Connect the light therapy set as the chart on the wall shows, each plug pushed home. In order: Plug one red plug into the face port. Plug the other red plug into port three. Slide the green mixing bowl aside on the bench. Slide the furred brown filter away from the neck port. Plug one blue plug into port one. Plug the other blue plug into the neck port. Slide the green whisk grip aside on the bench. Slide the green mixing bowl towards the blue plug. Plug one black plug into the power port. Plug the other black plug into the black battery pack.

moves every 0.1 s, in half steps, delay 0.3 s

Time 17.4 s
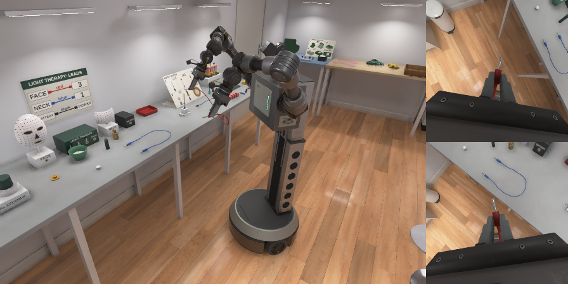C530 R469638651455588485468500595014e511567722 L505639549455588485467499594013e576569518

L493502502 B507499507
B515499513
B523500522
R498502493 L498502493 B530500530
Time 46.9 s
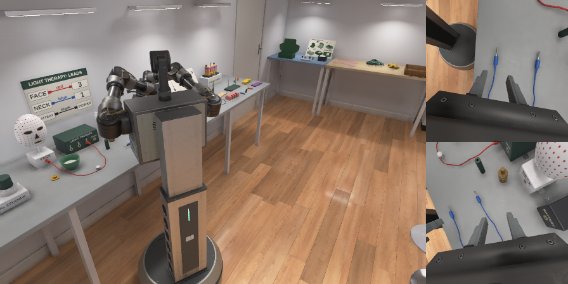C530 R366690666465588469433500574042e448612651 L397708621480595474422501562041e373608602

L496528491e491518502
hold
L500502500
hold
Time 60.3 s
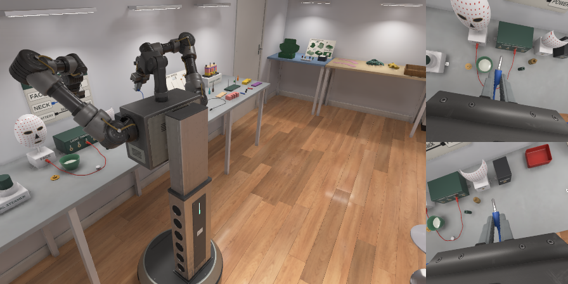C530 R381642652463588529561500579014e460571658 L317642569463589528561501579013e333567491

R444600491499494502500 L496604536497496495500e471554569
R443596495499494502500 L487602534498496493500e469562562
R441594505 L473600532498496493500e469566554
R435596509500496500500 L461598531496496493500
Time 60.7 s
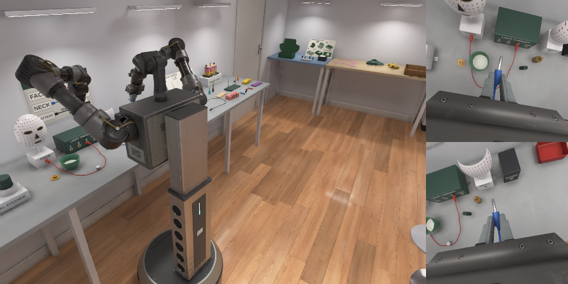C530 R370661650463588528559500580014e446580660 L317662577466591524559501581013e328575505

R433592519500496500500e442568499 L447594529497496495500
R431590525500496500500e445568496 L440588529497498497500e465588530
R433588527e450572495 L437586526
R437590526e454576494 L439588525
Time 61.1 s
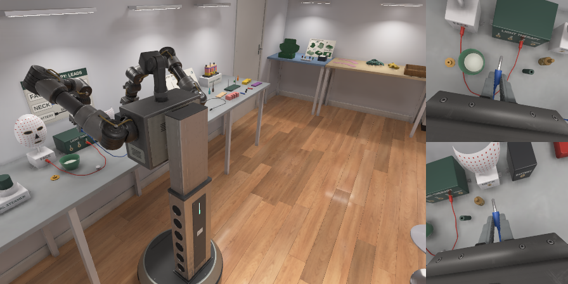C530 R358681651462588527557500582014e432594662 L313682584470593520556500583013e322588517

R443594528e455578490 L443592526502500501500e478594521
R449596528 L450592526e482596522
R460590524 L460588518
R469578516e481574495 L471576515
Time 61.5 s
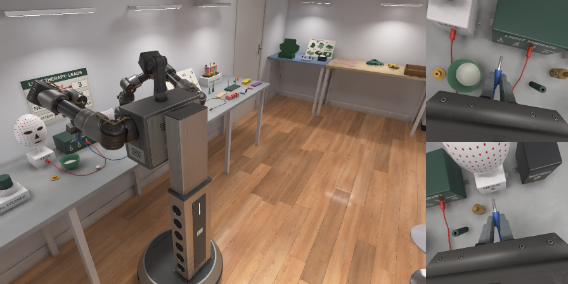C530 R346697655462589526555500583014e420608660 L302698589472594518555501583013e316605523

R482558514e493566502 L482556512
R489540509 L489536509e499540510
R494522507 L493518504e497532503
L496508499e496522499
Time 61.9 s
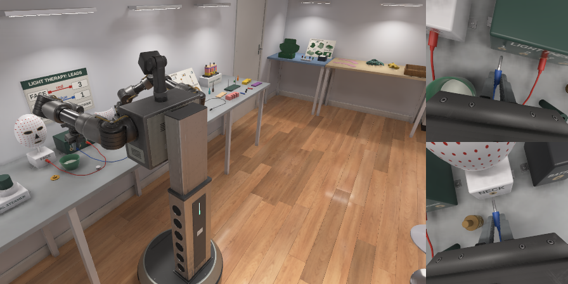C530 R336718660462589526555500583014e413624658 L292719594472594518555500583013e314622528

hold
hold
L502498501
hold
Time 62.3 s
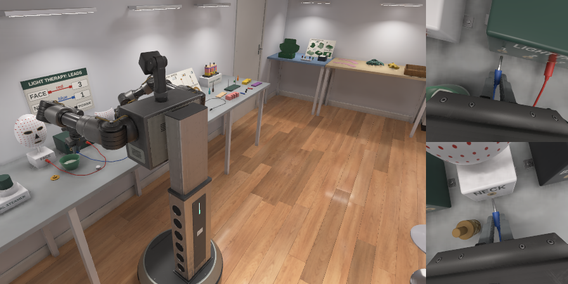C530 R334724662461588526555500583014e412631658 L290724595472594519555500583013e314629529

hold
R495500505499500502500 L495500505500498500500
R492500508501500502500 L492500508
R492502508 L494500509
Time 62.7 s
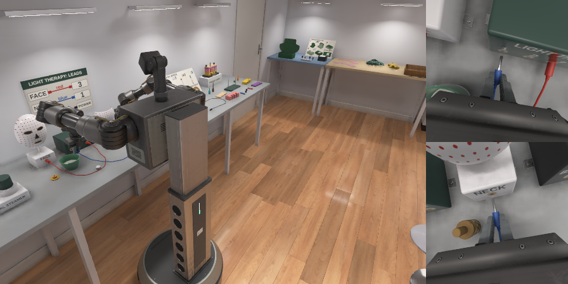C530 R334724662461588526555500583014e412631658 L290724595472594519555500583013e313629528

R493500504 L495498505
R493500504 L495500503
R493498504 L493500502
R490500506 L490500506501500502500
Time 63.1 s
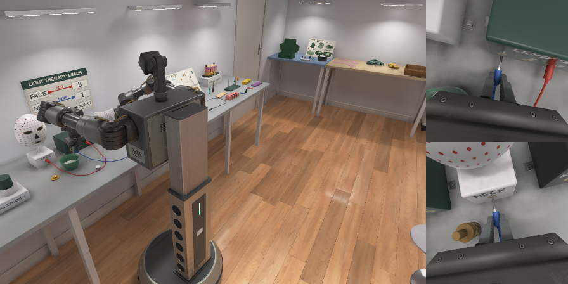C530 R333724663460588526555500583014e412631658 L289725596471594519555500584013e314629530

R487500509499500502500 L487500509
R487500511 L487500511
R485500510501500502500 L485500510
R484500512 L482500512501500502500
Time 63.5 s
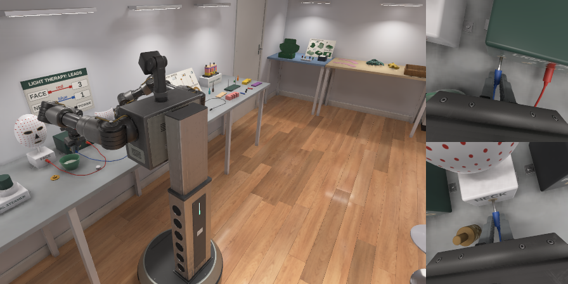C530 R331724664460588526555500583014e411632657 L287724597471594519555500584013e314630530

R479500515 L479500515
R479498515 L479498515
R477498517 L477498517
R472498519 L472498519
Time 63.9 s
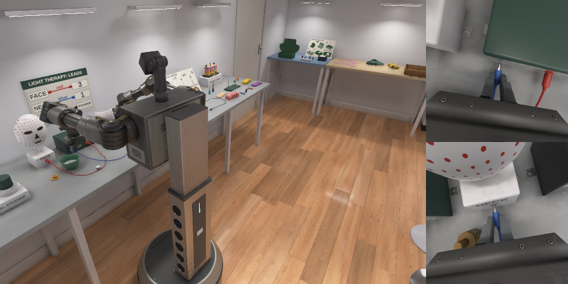C530 R329724665460588526555501583014e410633656 L286725598471594519555500584013e315631532

R470500521 L472500519
L479500515
hold
R492500508 L492500508
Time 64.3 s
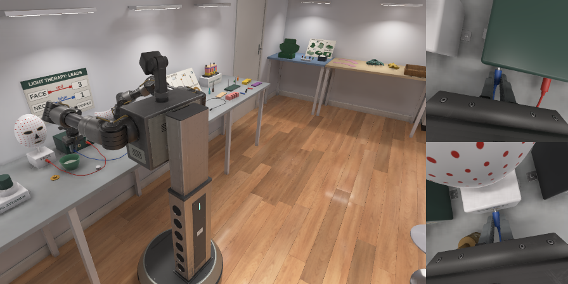C530 R327724666460588525555501584014e408634653 L283724600471594519555500584013e316632535

R497498503501500502500 L497500503501500502500
R499498502 L499498502502500501500
R502498501 L502498501
L502498501500500500500
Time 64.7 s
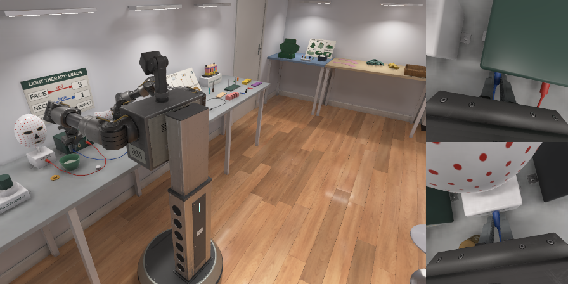C530 R326724667460588526555500583014e408635653 L282725600471594518555500584013e317632535

hold
R502498501500500500500
hold
hold
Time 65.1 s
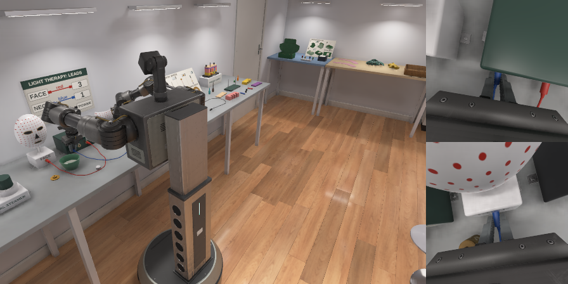C530 R326724667460588526555501584014e408634654 L282725600471594519555500584013e316631534

hold
R502498501500502500527 L502500501500500500517
hold
hold
hold
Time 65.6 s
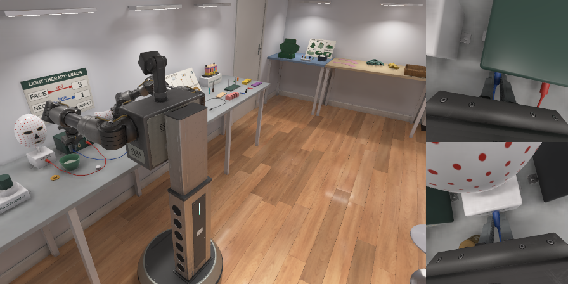C530 R326724667460588525555501584014e408634654 L282724600471594518555500584013e316631535

L498500499
hold
R505492497 L502490499
R512474493 L510472494
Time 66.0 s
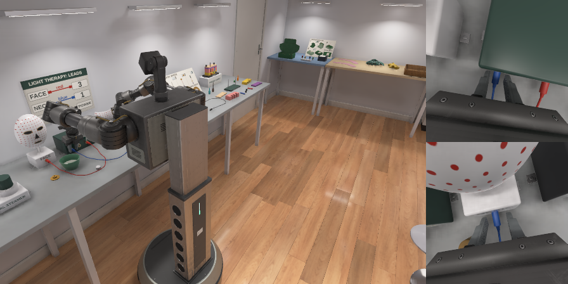C530 R326724667461588526556501583041e408634654 L283724601471594518555500584030e316632535

R523450485 L516448486
R533424476 L523426475
R536418458e525428515 L527424453504500499500
R532428434e513432499 L522444425506500500500
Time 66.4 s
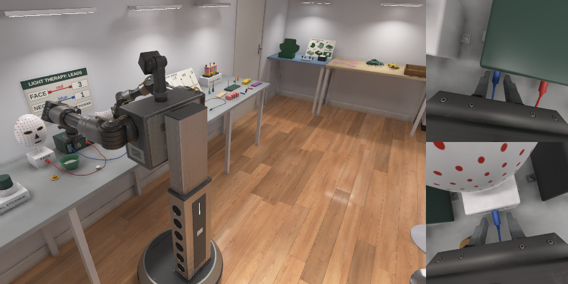C530 R327722667461588526556501583041e409632655 L283722600471594518555500584030e316630534

R521452408499500498500 L516470403508500500500
R507480392499500496500 L510490393509500498500e471482376
R498500385 L509500391511500499500e478492374
R494506384499500496500 L508502392511500499500
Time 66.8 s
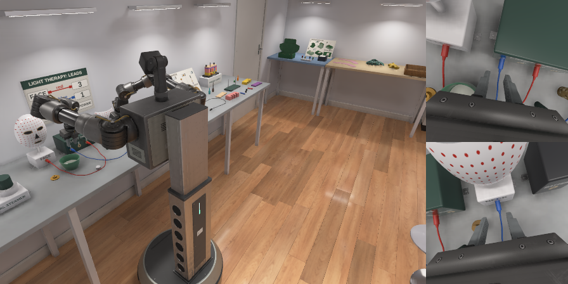C530 R333709661460588526556501583041e414619658 L287710594471594520555499584030e312619521

R497508389 L510502393511500499500
R497508389499500498500 L510502395509500498500
R498514408499500498500 L507510413508500500500
R498522437 L504520445506500500500
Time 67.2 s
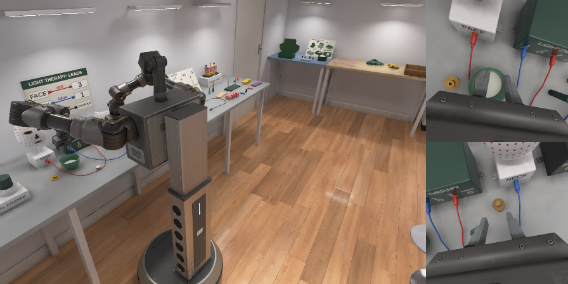C530 R334705637462589525556500583041e407616648 L289708570471592527555492583030e307617495

R499524473 L502522476
R500516494 L502512494
L501504502
L502500501
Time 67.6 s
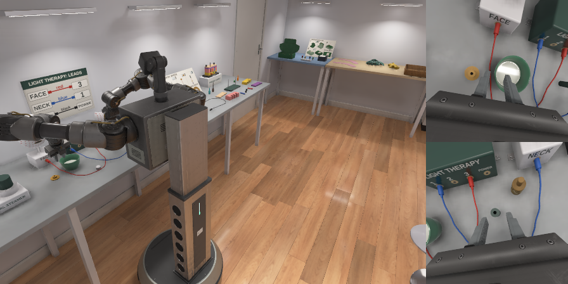C530 R333708618463590525556500583041e399618638 L291709552471590533555487583030e307621474

hold
hold
hold
hold
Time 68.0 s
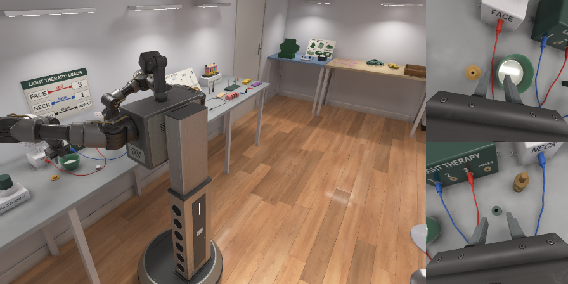C530 R333710617463590525556500583041e398620637 L291711552471590533555487583030e307622473

hold
R498506501 L499506504
R495516505 L498514508
R489528509 L495524511
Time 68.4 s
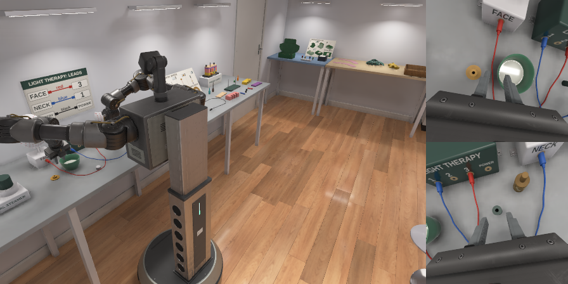C530 R333710617463590525556500583041e398620637 L291711551471590533554487583030e307622472

R486538513 L492530514
R484542514 L489532516
R485542510498498499500 L490532514e497512520
R485534508e492522492 L492528512
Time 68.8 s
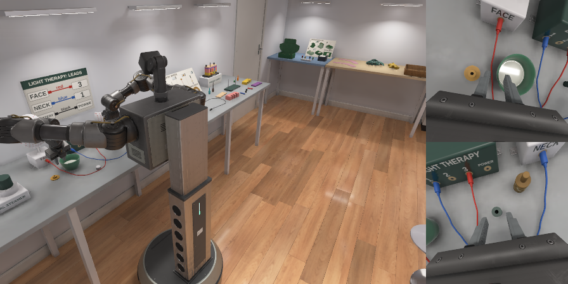C530 R332712618463590525556500583041e398622637 L291713552471590533555487583030e306624474

R490526506500500500500 L494524509
R495512505 L496512505
hold
hold
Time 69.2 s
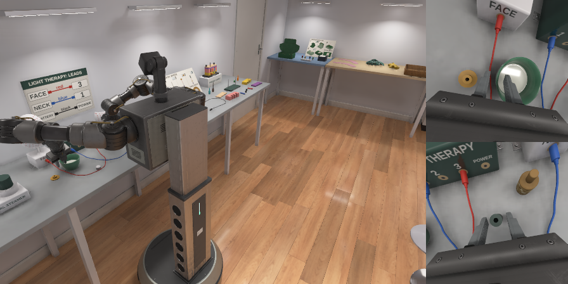C530 R329721620464590524555500583041e396628636 L288720555471590533554487583030e306627479

hold
L502500501500502500500
hold
hold
hold
